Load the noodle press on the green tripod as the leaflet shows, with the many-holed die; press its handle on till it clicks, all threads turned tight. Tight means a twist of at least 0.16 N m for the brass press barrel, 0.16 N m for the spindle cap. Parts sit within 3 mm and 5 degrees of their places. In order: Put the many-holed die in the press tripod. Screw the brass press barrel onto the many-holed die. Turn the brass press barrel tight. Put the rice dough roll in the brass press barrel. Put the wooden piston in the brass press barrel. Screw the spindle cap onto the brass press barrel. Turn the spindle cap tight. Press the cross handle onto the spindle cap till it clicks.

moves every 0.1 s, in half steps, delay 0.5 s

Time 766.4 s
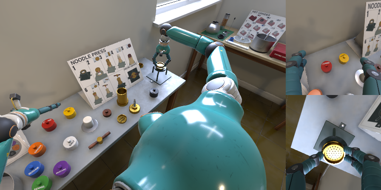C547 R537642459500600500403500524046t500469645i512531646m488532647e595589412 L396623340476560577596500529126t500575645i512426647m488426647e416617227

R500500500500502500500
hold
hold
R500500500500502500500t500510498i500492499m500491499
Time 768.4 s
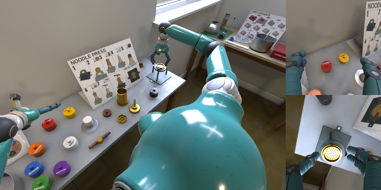C547 R533637455500600500404500530068t500457646i512542646m488542647e594588413 L396623340476560577596500529126t500575645i512426647m488426647e416617227

R413494409498428501500
R413494409500428500500e425492502
R411494409500428500500e418486498
R413494409498430499500e413496492
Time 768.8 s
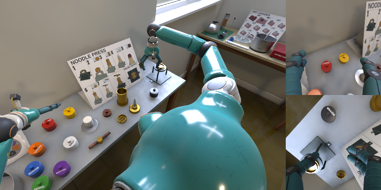C547 R515634437501600500402501479069t500457646i512542646m488542647e586590414 L396623340476560577596500529126t500575645i512426647m488426647e416617227

R415502410498432499500e410490487
R424508423500438500500e421488484
R442518440500446500500e440502485
R464530459498462501500
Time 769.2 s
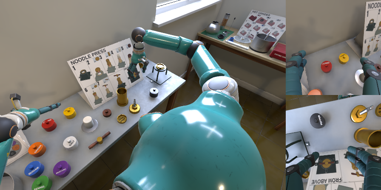C547 R496633417501600501428501431069t500457646i512542646m488542647e571590416 L396623340476560577596500529126t500575645i512426647m488426647e416618227

R481538478
R491528493499496502500
R498514499500500500500
R500504500
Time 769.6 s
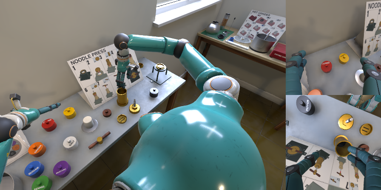C547 R479634399501600501469501405069t500457646i512542646m488542647e552588413 L396623340476560577596500529126t500575645i512426647m488426647e416617227

hold
hold
R502502499t500503500i500498500m500498500
R503504497t500509499i500493499m500493499
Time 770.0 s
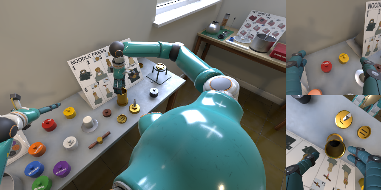C547 R475640395500600500481500402069t500457646i512542646m488542647e547592412 L396623340477560577596500529126t500575645i512426647m488426647e416618227

R504508495t500504500i500497500m500497500
R504510495t500499500i500499500m500499500
R503510497m500502500
R502510501
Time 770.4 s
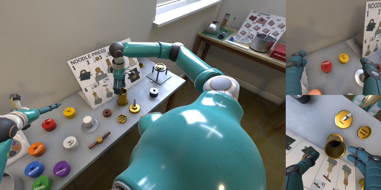C547 R475640395500600500481500402069t500457646i512542646m488542647e546592412 L396623340477560577596500529126t500575645i512426647m488426647e416618227

R500510500t500499500i500501500
R500510500
R500512500
R500512500
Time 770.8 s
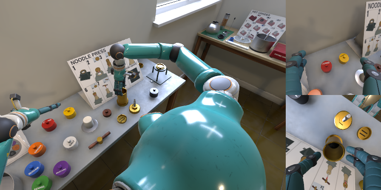C547 R476642394500600500480500402061t500460645i512539646m488539647e547593412 L396623340477560577596500529126t500575645i512426647m488426647e416618227

R500510500
R500510500
R500512500
R500512500
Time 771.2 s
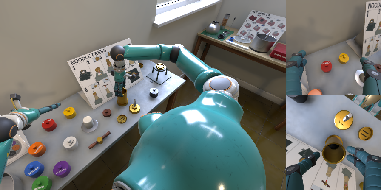C547 R476644394500600500480500402064t500459645i512539646m488540646e547594412 L396623340477560577596500529126t500575645i512426647m488426647e416618227

R500508500
hold
hold
hold
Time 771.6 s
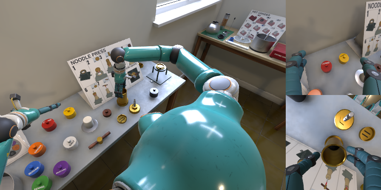C547 R476647394500600500480500402064t500459645i512540646m488540646e548595412 L396623340477560577596500529126t500575645i512426647m488426647e416618227

R500500500500502500500t500508500i500492500m500492500
R500500500500504500500t500504500i500497500m500497500
R500500500500500500500t500515498i500488499m500488499
Rt500505500i500495500m500501500
R500500500500498500500t500501500i500499500m500499500
Rt500514497i500489498m500489498
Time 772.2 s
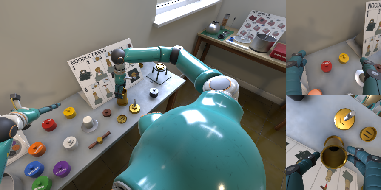C547 R476648394500600500480500402064t500459645i512540646m488540646e548596412 L396623340477560577596500529126t500575645i512426647m488426647e416618227

Rt500528491i500479495m500477495
Rt500536486i500472492m500471492
R500496500
R503478503t500536486i500472492m500471492
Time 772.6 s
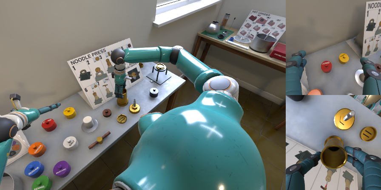C547 R476648394500600500480500402053t500465645i512534646m488535646e548596412 L396623340477560577596500529126t500575645i512426647m488426647e416618227

R509458513500498500500
R526442532502488501500
R547438553500478500500
R563444572500472500500
R570452582500470500500
R574458585499470498500
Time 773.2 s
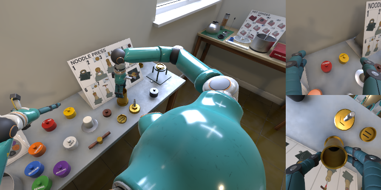C547 R476647394501600500480500402050t500467645i512533646m488534646e548596412 L396623340477560577596500529126t500575645i512426647m488426647e416618227

R576460586501470498500
R576460586501470498500e571468499
R576460586500470500500e563468497
R574460585500470500500e555474495
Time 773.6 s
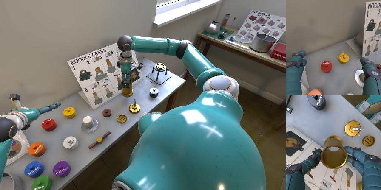C547 R485635405500600500494500400050t500467645i512533646m488534646e558589415 L396623340477560577596500529126t500575645i512426647m488426647e416617227

R574464583501468498500e545480494
R574458583501468498500e540478492
R571460580500470500500e531480492
R561466571500474500500e518484495
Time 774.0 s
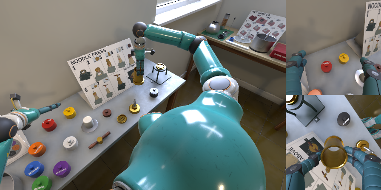C547 R502627423500600500517500401050t500467645i512533646m488534646e574583416 L396623340477560577596500529126t500575645i512426647m488426647e416617227

R552472558501478498500e512486495
R539480544501484498500
R527484530501490498500
R515490514502494501500
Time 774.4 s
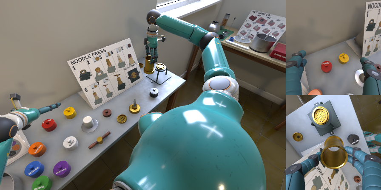C547 R518618442500600500539500408050t500467645i512533646m488534646e585578414 L396623340477560577596500529126t500575645i512426647m488426647e416617227

R503496503502498501500
hold
hold
R512514508
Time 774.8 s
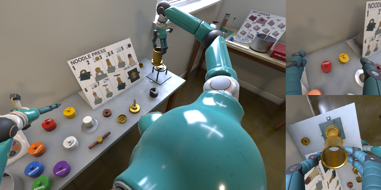C547 R530613455500600500554500416050t500467645i512533646m488534646e588575413 L396623340477560577596500529126t500575645i512426647m488426647e417617227

R525532515
R527538516
R520532512
R511524505
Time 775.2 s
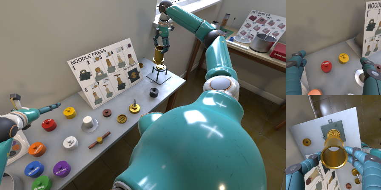C547 R531612457500600500556500417050t500467645i512533646m488534646e588575413 L396623340477560577596500529126t500575645i512426647m488426647e416617227

R504518501
R502510501500508500500
R502504501500514500500
R500502500500520500500
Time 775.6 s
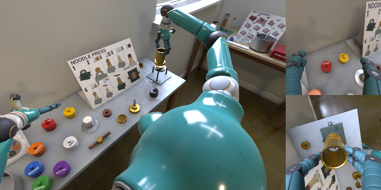C547 R535617459500600500556500417050t500467645i512533646m488534646e591576413 L396623340477560577596500529126t500575645i512426647m488426647e416617227

R501502498500522500500
R501502498500520500500
R501498498500514500500
hold
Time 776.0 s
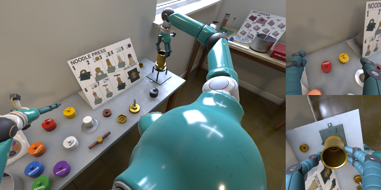C547 R537622460500600500554500416050t500467645i512533646m488534646e593578412 L396623340477560577596500529126t500575645i512426647m488426647e416617227

hold
hold
R500498500
R500498500500520500500
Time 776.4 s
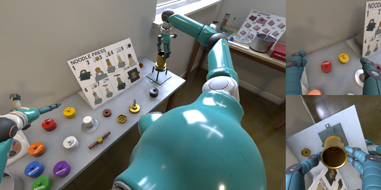C547 R537623460500600500541500409050t500467645i512533646m488534646e593578412 L396623340477560577596500529126t500575645i512426647m488426647e416617227

R500500500500556500500
R501502498502582501500
R497500497501588502500
R496502499500590500500
R496502499500590500500
